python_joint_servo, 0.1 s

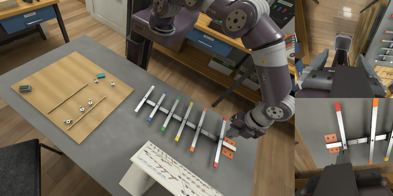R joints 22 60 15 50 1 53 62, 570 -389 90, 0 0 -100, -100 -9 -1, 2. L joints -30 10 0 116 0 55 30, 353 26 320, 0 0 -100, 0 -100 0, 94. Torso joints 802. Base. Camera 323 -798 593, -20 54 -81, 82 55 16
right.servo_j([0.381, 1.053, 0.268, 0.879, 0.010, 0.933, 1.089])
right.gripper.move(0.002)
left.servo_j([-0.519, 0.166, -0.008, 2.021, -0.003, 0.959, 0.521])
left.gripper.move(0.094)
torso.move(0.802)
base.move(0.000, 0.000, 0.000)

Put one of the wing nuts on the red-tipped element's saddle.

right.servo_j([0.381, 1.055, 0.267, 0.877, 0.010, 0.933, 1.089])
right.gripper.move(0.000)
left.servo_j([-0.519, 0.168, -0.008, 2.020, -0.003, 0.959, 0.521])
base.move(0.000, 0.001, 0.000)
